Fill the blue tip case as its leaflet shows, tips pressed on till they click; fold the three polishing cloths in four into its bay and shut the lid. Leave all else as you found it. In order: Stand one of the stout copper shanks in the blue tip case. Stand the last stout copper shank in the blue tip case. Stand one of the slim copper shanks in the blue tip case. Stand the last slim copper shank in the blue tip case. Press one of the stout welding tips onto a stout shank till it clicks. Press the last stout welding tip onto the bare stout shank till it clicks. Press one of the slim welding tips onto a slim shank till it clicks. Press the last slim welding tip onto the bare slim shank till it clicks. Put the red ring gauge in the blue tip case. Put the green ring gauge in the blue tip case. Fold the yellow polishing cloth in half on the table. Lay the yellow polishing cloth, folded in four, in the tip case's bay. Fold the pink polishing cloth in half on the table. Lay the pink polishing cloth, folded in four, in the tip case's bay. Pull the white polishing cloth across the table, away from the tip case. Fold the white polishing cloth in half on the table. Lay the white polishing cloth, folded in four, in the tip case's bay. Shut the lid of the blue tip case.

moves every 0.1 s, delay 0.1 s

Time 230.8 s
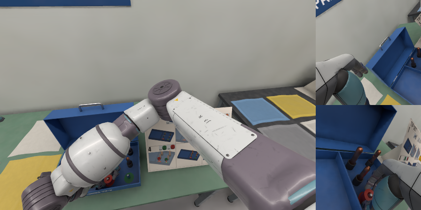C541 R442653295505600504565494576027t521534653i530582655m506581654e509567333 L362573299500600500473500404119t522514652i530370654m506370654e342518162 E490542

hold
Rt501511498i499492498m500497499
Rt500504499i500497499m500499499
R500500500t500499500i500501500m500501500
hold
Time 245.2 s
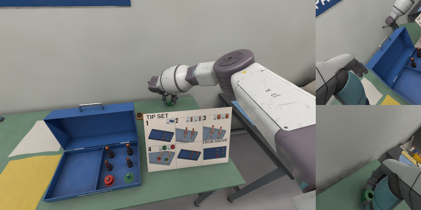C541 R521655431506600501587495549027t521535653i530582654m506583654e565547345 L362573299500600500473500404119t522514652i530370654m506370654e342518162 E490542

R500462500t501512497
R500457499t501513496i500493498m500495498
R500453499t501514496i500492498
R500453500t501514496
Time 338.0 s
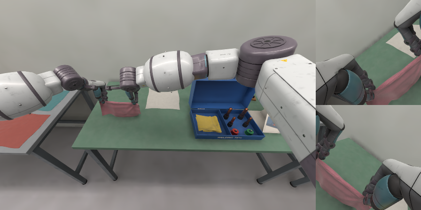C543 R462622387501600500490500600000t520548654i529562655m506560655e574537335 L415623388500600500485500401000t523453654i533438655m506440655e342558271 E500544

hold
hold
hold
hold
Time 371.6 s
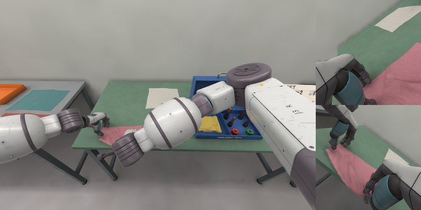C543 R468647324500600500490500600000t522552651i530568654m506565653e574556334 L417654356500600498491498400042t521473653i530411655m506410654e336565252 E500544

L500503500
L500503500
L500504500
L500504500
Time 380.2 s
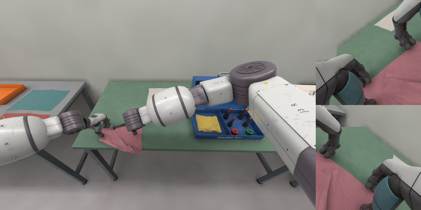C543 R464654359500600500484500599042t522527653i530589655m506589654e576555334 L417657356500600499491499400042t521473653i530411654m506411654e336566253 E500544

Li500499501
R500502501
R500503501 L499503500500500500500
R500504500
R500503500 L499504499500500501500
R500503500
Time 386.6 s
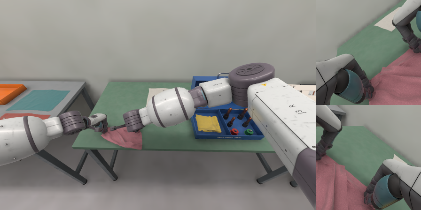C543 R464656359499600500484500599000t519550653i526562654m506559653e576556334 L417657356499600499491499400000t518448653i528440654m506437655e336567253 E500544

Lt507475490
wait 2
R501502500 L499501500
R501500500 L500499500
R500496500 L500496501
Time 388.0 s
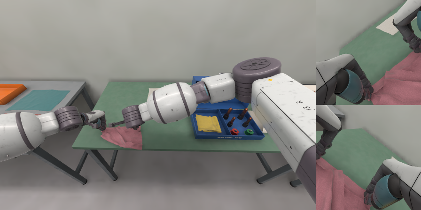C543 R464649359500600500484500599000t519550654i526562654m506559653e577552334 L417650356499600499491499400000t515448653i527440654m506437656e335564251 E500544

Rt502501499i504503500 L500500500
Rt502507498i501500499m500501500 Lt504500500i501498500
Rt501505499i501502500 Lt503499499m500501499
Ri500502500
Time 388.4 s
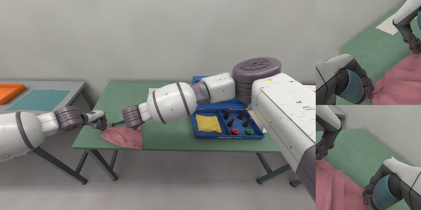C543 R464649359500600500484500599000t520548653i530561654m506564654e577552334 L417650356499600499491499400000t519449653i530436655m506435655e335564251 E500544

Ri500503500m500500501 Lt503498499i500501500m500501499
Rt501504499i500503500 Lt503496499i500502499m500502499
Ri501503500 Li499503499
Rt501503499i501504500 Li500502499
Ri501504500 Lt502497499
Ri500504500
Ri500504500
Ri500504500
Ri501503500
Ri501503500 Li500501500
Ri501504500
Rt501503499i500504500
Ri500504500
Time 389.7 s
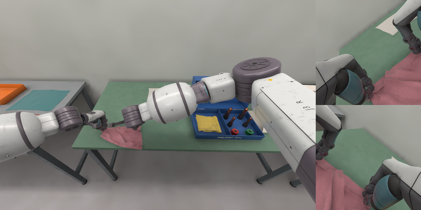C543 R464649359500600500484500599000t520548653i531562655m506564655e577552334 L417650356499600499491499400000t519448652i531436655m506436654e335564251 E500544

Ri500504500
Rt501504499i500503500
hold
Ri501503500
Ri501503500
Rt501503499i501504500
Ri500504500
Ri500504500
Ri500503500
Rt501504499i501503500
Ri501503500
Ri500504500
Rt501503499i500504500
Ri500504500
Ri501504500
Ri501504500
Rt501504499i501503500
Ri500504500
Ri500504500
Ri500504500
Rt501503499i501504500
Ri501504500
Ri501504500
Ri500504500
Ri500503500
Ri500503500
Ri501504500
Ri501504500
Ri501504500
Ri500504500
Ri500504500
Ri500504500
Ri501504500
Ri501504500
Ri501504500
Ri500504500
Ri500504500
Ri500504500
Ri501504500 L500499500
R500498501i501504500 L500498501
R500495502i501504500 L499495502
R500492503i500504500 L500492503
R500489504i500504500m500499499 L500489504
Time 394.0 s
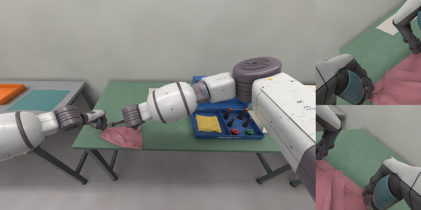C543 R464649359500600500484500599000t520548653i531562655m506564655e577551334 L417649356499600499491499400000t519448652i531436655m506436654e335564251 E500544

R500487505i500504500 L500487505501500499500
R500486505500501499500i501504500 L500486506
R500486505i501504500 L500486506
R500486505i501504500 L500486506
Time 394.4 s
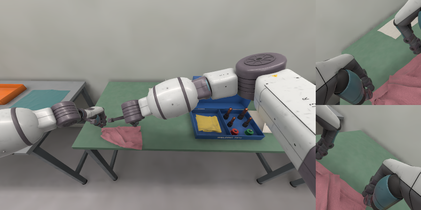C543 R464643362500600500485500599000t520548653i531562655m506563654e577547334 L417643359500600500491500400000t519448652i531436655m506436654e335562252 E500544

R501486506i500504500 L500486506
R500487505i500504500 L500486506
R500488505i500504500 L500488505
R500490504t500503499i501504500 L500490504
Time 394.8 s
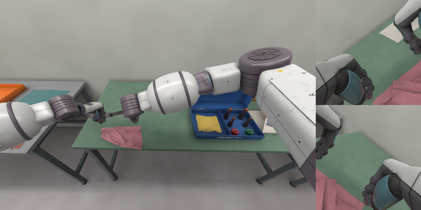C543 R464637364500600500485500599000t520548653i531562655m506563654e578543334 L416637361500600500491500400000t519448652i531436655m506436654e335561253 E500544

R500493503i501504500 L500493503
R500496501i501504500 L500496502
Ri500504500
Ri500504500
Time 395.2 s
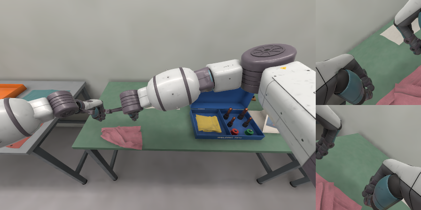C543 R464634365500600500485500599000t519549653i531562655m506563654e578542334 L417635362500600500491500400000t519448652i531436655m506436654e335561253 E500544

Rt501503499i500504500
Ri501504500
R500501500t501501499i501509502m500502500 Lt502500500i500499500m500499500
R500502499t501489501i502517503m500513502 L499502499t501512501i501488501m500488501
R500504498498500500500t500474501i502527503m500521501 L499504498498500500500t501526501i501476502m500480501
R500506496497500500500t500470501i500532500m500524501 L499507496497500500500t501529500i499472500m500477500
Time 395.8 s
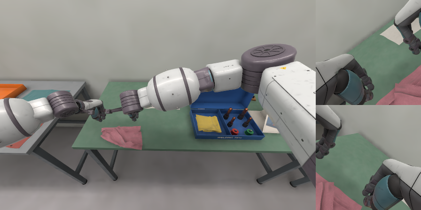C543 R464635365501600500485500599006t520544653i532569657m506571655e578542334 L416635362500600500491500400005t520454653i531429655m505429655e335561253 E500544

R500508494496500499500t501480499m500516499 L499508495496500500500t501521500i499479499m501486499
R500510493495500499500t501491499i498513497m500513499 L499510493495500501500m500487499
R500511493494500499500i499503499m500507500 L499511493494500501500i499497500
R500512493494500500500t501500500i499500499 L499512493494500501500t500501500i499500500
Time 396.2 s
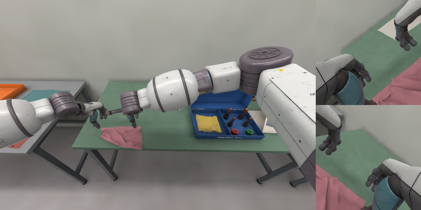C543 R464639362502600493485507599056t520519653i531597655m506593654e578544334 L416639359500600493491493401053t521480653i531404655m506408654e336561254 E500544

R500512492494500500500 L499512493494500501500m500498500
R501511492495500499500 L499512492494500501500e501500504
R501511493495500499500 L499512492495500500500e501499504
R500512494495500500500t500501501i500499500 L499512494495500500500
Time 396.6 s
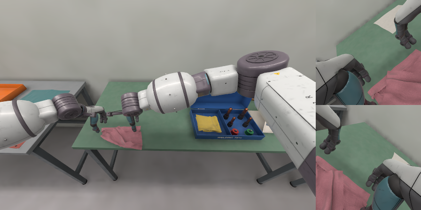C543 R465643358503599485485515598056t521519653i530597655m506595655e577547334 L415644355499599485491484402055t521480653i530405655m506404654e336562255 E500544

R500513495496500500500 L499513495496500500500
R500512497t500501500 L500513497498500500500
R500513498498500500500 L500513498499500501500
R500513499499500500500 L500512499
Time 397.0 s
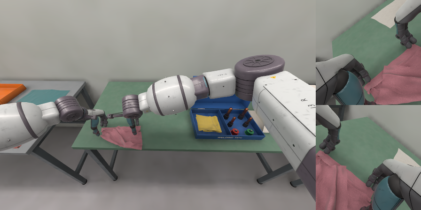C543 R465648356503598480485520597055t521520653i530596655m506595655e577550334 L415649353499598480491480402055t521480653i530405655m506404654e337563256 E500544

R500510500 L499510500
R500506500e497500500 L499507500
R500503500 L500504500
hold
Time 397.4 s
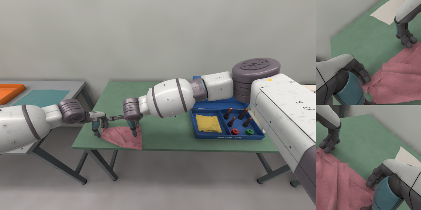C543 R465652356503598480485521597055t521520653i530596655m506595655e576552334 L415653353498598480492480402055t521480653i530405655m506404654e337565257 E500544

hold
hold
hold
R500502501 L500501501
R500503501 L500503502
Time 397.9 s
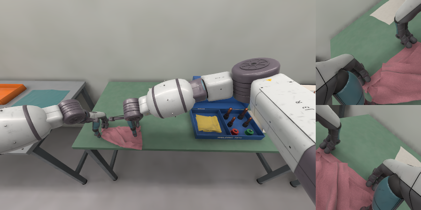C543 R465653356503598480485520597055t521520653i530596655m506595655e576552334 L415654353498598480492480402055t521480653i530405655m506404654e337565257 E500544

R500504500 L500504501
L500503500
R500502500 L500502499
R500502500
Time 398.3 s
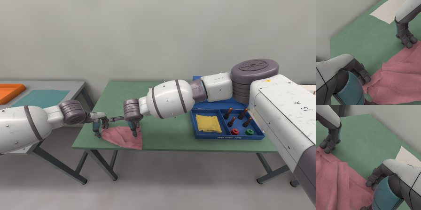C543 R465654356503598480485520597055t521520653i530596655m506595655e576553334 L415655353498598480492480402055t521480653i530405655m506404654e338565257 E500544

R501502499 L500502499
R501502499
L500502500i500499500
R500502500
hold
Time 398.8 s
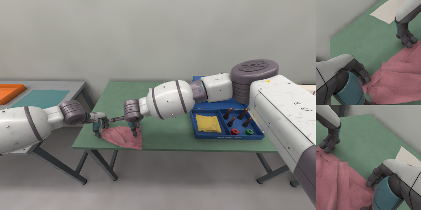C543 R465654356503598480485520597055t521520653i530595655m506595655e576553334 L415655354498598480492480402055t521480653i530405655m506404654e338565257 E500544

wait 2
R500502500i499501500
R500502502 L500502502499500500500i501498500
R500502504 L500502504
R500502506 L500502507
R500503507 L500502509i500497500
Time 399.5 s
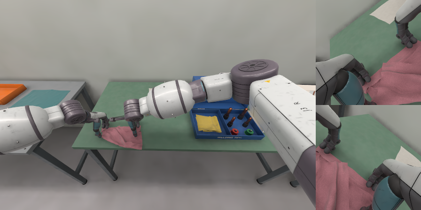C543 R465654357503598480485520597054t521520653i529595654m506595655e576553334 L415655355498598480492480402055t521480653i530406654m506404654e338566258 E500544

R500503509i501502500 L499503511
R500503511 L499503512
R500503512i501503500m500502499 L499503513i500496501
R500503512i500504501m500502500 L500504514
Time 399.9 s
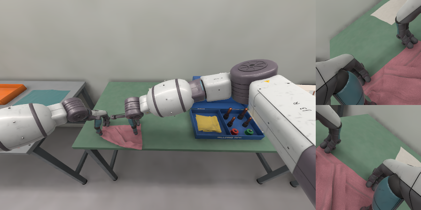C543 R465654361503598480485520597053t521520653i530594654m506595654e575553335 L415655359498598480491480402055t521480653i530406654m506404654e339567261 E500544

R500504512 L500504514i500495501
R500504513i500505501 L499504514
R500504513 L499504514i500494501
R500504513 L499504515i499493501
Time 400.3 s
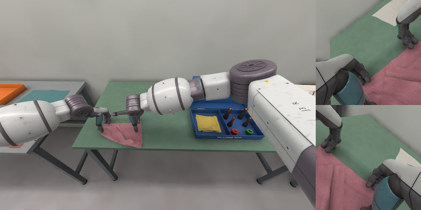C543 R465654366503598480485520597054t521520653i530593654m506596654e575553335 L415655365498598480491480402054t521480653i530407654m506404654e341568264 E500544

R500504512i500507500 L499505515
R500504512 L499505514
R500504513 L499505514i500493500
R500504513i500506501 L500505514
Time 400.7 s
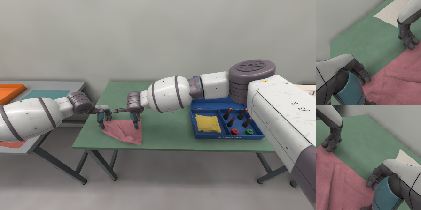C543 R465654371502598481485520597055t521520653i530595654m506596654e574554335 L415655370498598480491480402055t521480653i529406655m506404654e343570268 E500544

R500504512 L499504513
R500504510 L499504510i501493501
R500505507 L499504508i501494501
R500505505 L499504506
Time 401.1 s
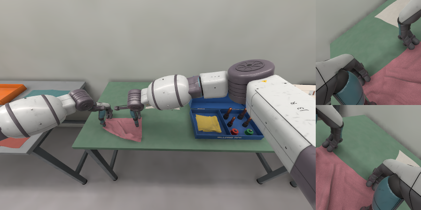C543 R465654375502598481485520597055t521520653i530596654m506596654e573554335 L415655375498598480491480402056t521480653i530403654m506404654e345571271 E500544

Rm500499500
Li500496501
R500504501
Li500497501
R500504501499500499500
R500503500i501505501 L500504500499500500500
R500502499501500499500 L500503499500500500500i500497500
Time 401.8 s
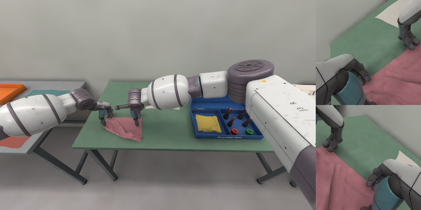C543 R464654376502598481485519597055t521520653i530596655m506595654e573554335 L415655376498598481491481402056t521480653i530403655m506404654e345571271 E500544

R499500498503501499500 L500501499502501500500
R499499498504501500500 L501499498504501500500
R498499497504501500500i500501500 L501499497505501500500i501499500
R499500496505501500500i499497499 L501500496505501499500i500502499
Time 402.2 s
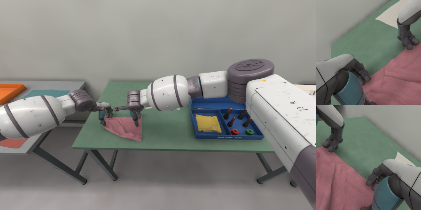C543 R465654375503599485486515598057t521520653i531600655m506595654e573553334 L415655375499599484490484402057t521480653i530401655m506404654e344571269 E500544

R498502495506501501500i499496499 L502501496506501499500i500503499
R499504495506501501500i500496499 L501503496506501499500
R499504496505501501500i500498500 L502504496505501499500i500501500
R499503497504501500500 L501503497504501500500
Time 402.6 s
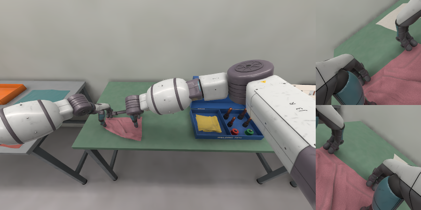C543 R464654374501600493487507599055t521520653i530597654m506595654e573554335 L416655374499600493489493401056t521480653i530403654m506404654e342571265 E500544

R499502498503500500500 L500502498502500500500
L500502498501500500500
hold
hold
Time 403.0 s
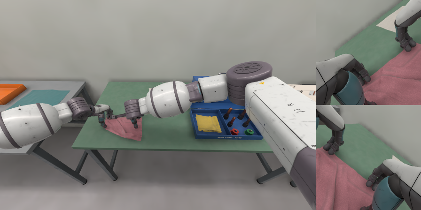C543 R464655373501600497487503599055t521520653i530596655m506595654e573555334 L416656373499600497488497401056t521480653i530404654m506404654e342572263 E500544

hold
R500501500
R500503500 L500502500
R500504500 L500504500
R500504500 L500505500
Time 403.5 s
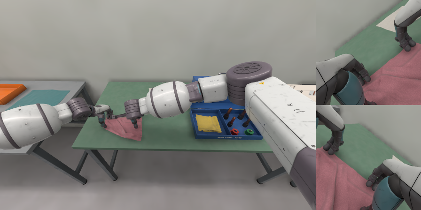C543 R464655373501600497487503599055t521520653i530596655m506595654e573555334 L416656373499600497488497401056t521480653i530404654m506404654e342572263 E500544

R501505499 L500505500
hold
hold
hold
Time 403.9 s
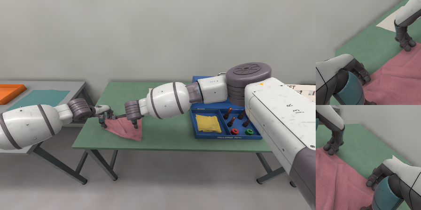C543 R463656373501600498487502599055t521520653i530596655m506595654e573556335 L416657374500600498488498401055t521480653i530404654m506404654e342572264 E500544

Ri500499500m500501500 L500505500499500500500
Li500500501
Lt501499500
Lm500499501
hold
L500504500
Ri500498500
Li500499500
R500505500 Lm501500500
Li501498500
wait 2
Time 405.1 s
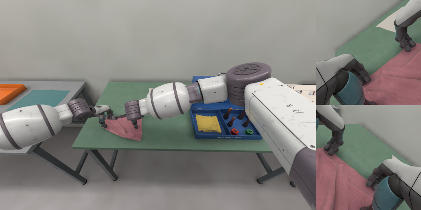C543 R463656373501600499487501599055t521520653i530596654m506596654e573556335 L416657374500600498488498401055t522479653i530405655m507404655e342572263 E500544

R500504500499500499500 Lm499500500
Ri500498501
R501505500500500500500 L500505499
R501505499 L499505499500500500500i500498500
hold
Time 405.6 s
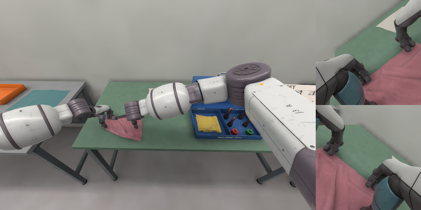C543 R463656374500600500488500599055t521520653i530595655m506596654e573556335 L417657374500600498488498401055t522479653i530404655m506405654e342572263 E500544

Ri500499500 L500504500t500501500
Ri500499500
Ri500500499 L500505500
Lm500499500
hold
R500504500 Li499500500
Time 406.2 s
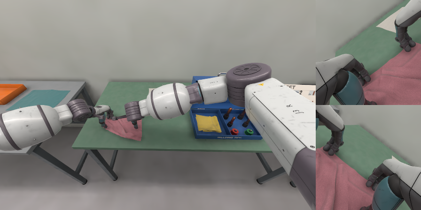C543 R463656373500600500487500599055t521520653i530596654m506596654e573556335 L416657373500600498488498401055t521479653i530404655m506404654e342572263 E500544

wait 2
Rt500503500i500497500m500497500 Lt500496500i500503500m500503500
Rt500505500i500496500m500495500 Lt500495500i501505500m500505500
R500505499
Rt500504500i500496500m500496500 L499505500t500496500i500505500m500504500
Rt500503500i500496500m500496500 Lt500496500i500505500m500504500
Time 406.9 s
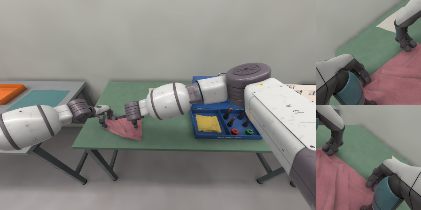C543 R463656373500600500488500599048t521524653i530593654m506591654e573556335 L417657373500600498488498401048t521476653i530408654m506409654e342572263 E500544

Rt500503500m500496500 Lt500496500m500504500
Rt500504500i500496500m500496500 Lt500496500i500504500m500504500
Rt500504500m500496500 Lt500496500i500504500m500504500
Rt500504500i500496500m500496500 Lt500495500i500504500m500504500
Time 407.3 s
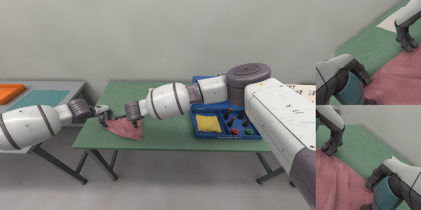C543 R463656373500600500488500599042t521526653i530590654m506587654e573556335 L416657374500600498488498401039t521473653i530412654m506414654e342572263 E500544

Rt500504500m500496500 Lt500495500i500504500m500504500
Rt500505500i500496500m500496500 L499504500t500495500i500504500m500504500
Rt500505500m500496500 Lt500495500i500504500m500504500
R501504501t500505500i500497501m500496501 L499505501t500495500i500504500m500504500
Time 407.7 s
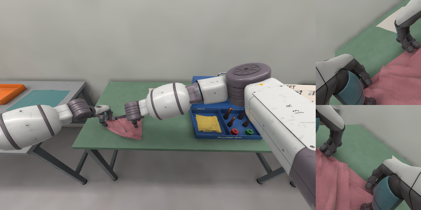C543 R463656373500600499488501599034t521529653i530586654m506582654e573556335 L416657373500600498488498401030t521468653i530418654m506419654e342572263 E500544

Rt500506500i500497501m500496501 Lt500495500i500504500m500504500
R500505501t500505500i500496500m500495500 Lt500495500i500504500m500504500
Rt500505500i500494500m500494500 Lt501495500i500504500m500504500
Rt500505500i500494500m500494500 Lt501495500i500504500m500505500
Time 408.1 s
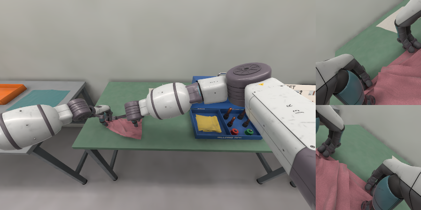C543 R463656374500600500487500599024t521535653i530583655m506576655e573556335 L416657374500600498488498401020t521463653i530422654m506424654e342572263 E500544

Rt500505500i500495500m500494500 L500504500t501494500i500504500m500505500
R501505500t500506500i500495500m500494500 Lt500495500i500504500m500505500
Rt500506500i500495500m500494500 L499505500t500495500i500504500m500505500
Rt500507500i500495500m500494500 L499505500t500494500i500505500m500505500
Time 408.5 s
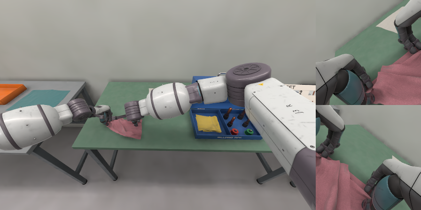C543 R463656373500600499487501599014t521539654i530577655m506570655e573556335 L417657373500600498488498401010t521458654i530427654m506429654e342572263 E500544

Rt500508499i500495500m500494499 Lt500494500i500505500m500505500
Rt500508499i500495500m500494499 Lt500494500i500505500m500505500
Rt500508499i500494500 L499505501t500493500i500506500m500505500
R500504501t500506500i500494500m500498500 Lt501497500i500506500m500505500
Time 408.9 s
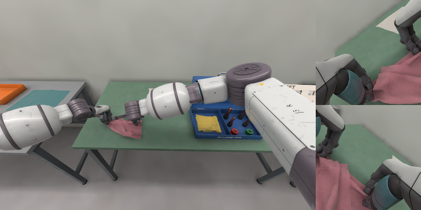C543 R463656373500600499487501599000t521546654i530570655m506562654e573556335 L417657373500600498488498401000t521454654i530431655m506434655e342572263 E500544

Rt500506500i500494500 Lt501498499i500507499
R500505500t500508499i500494499 L499505500t501489497i500506498m500503499
Rt501509497m500497498 Lt502479494i499511496m501506497
Rt502519494i499488496m500494497 Lt503470489i499515493m501508495
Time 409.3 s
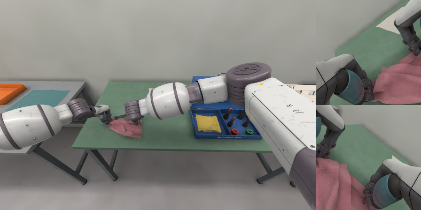C543 R463656373500600499487501599000t521548655i530566656m506562655e573556335 L417657374500600498488498401000t521454654i530436655m505438655e342572263 E500544

R501505500t503527489i499483492m501491495 Lt503470488i499517492m501508495
Rt503528489i499482492m501491495 Lt503471489i499518492
hold
R500504500
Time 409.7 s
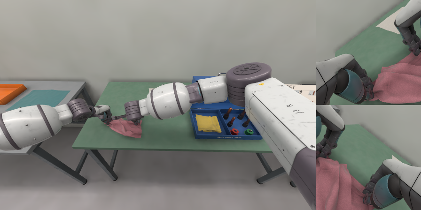C543 R463656373500600499487501599000t522550654i530566655m506561655e573556335 L417657373500600498488498401000t522450654i531434656m506440654e342572263 E500544

hold
R500505500
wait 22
R500502500 L499503500
R500499500 L499500500
R500493501 L499494500
R500485500501500500500 L499487500
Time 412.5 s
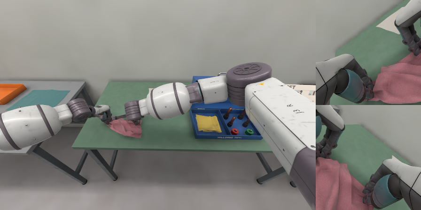C543 R464656373501600499488501599000t522550654i531566655m506561654e573556334 L417656373500600498488498401000t522449654i532433656m506440653e341572263 E500544

R500479499 L499480499501501500500
R500478497 L500477498
R500479496 L501477496501500500500
R499479495 L500479495
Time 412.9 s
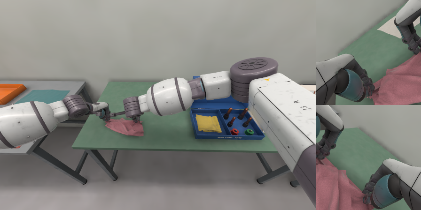C543 R464648373500600500488500599000t522550654i531566655m506561654e575551335 L416649373500600499487499401000t520443652i532436655m506441653e340569261 E500544

R499479494 L499480494
R500478493 L500479493t501505501i498500500m500495502
R500479492 L500478492
R500479492 L500478492t501505501
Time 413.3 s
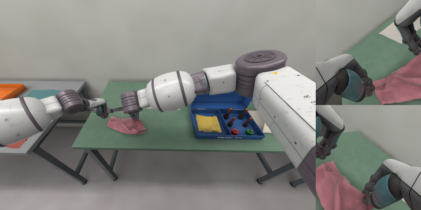C543 R464637370500600500488500599000t522550654i531566655m506561654e577544334 L416638370500600500488500401000t521444652i531434656m506440653e338565258 E500544

R500479491 L500479492t501501500i499503498m500497501
R500478492 L500479492t501501500i499503499
R499480491 L500479491t501503500i500502499m499496502e495488494
R499480491 L500479491e495489493
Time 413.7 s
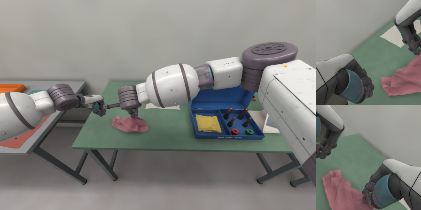C543 R464629366500600500488500599000t522550654i531566655m506561654e578540334 L416630367500600500488500401000t521445652i531433655m506440653e336562255 E500544

R499479490 L500480490t500503500m499495502e496490493
R500478491 L500479490t501500499i500502499m499497501
R500481489 L500481490
R500480490 L500480490
